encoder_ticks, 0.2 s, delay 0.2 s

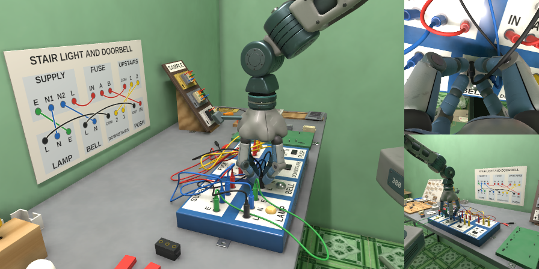R joints -59 105 28 104 0 49 112, 418 -141 75, 0 0 -100, -93 -37 0, 19, tips 0 -19 158, 19 0 157, 0 19 158, -19 0 157. Torso joints 574. Base. Camera 650 449 396, -16 -93 -33, -98 18 -5
1380,3240,2367,3226,2049,2602,3322,19,0,-19,158,19,0,157,0,19,158,-19,0,157,574,0,0,2048

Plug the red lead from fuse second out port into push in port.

1424,3215,2273,3182,2049,2741,3302,18,0,-19,158,19,0,157,0,19,157,-19,0,157,574,0,0,2048
